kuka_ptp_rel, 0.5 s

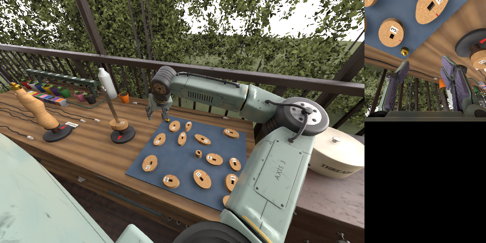R joints 16 108 -78 113 92 -69 49, 586 412 125, 22 46 -86, -82 56 9, 68. Torso joints 568. Base. Camera 228 44 506, 64 40 -66, 53 -85 0

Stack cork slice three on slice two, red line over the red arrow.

PTP_REL {A1 -0.36, A2 -2.16, A3 -3.82, A4 1.09, A5 -12.99, A6 -11.90, A7 33.06}
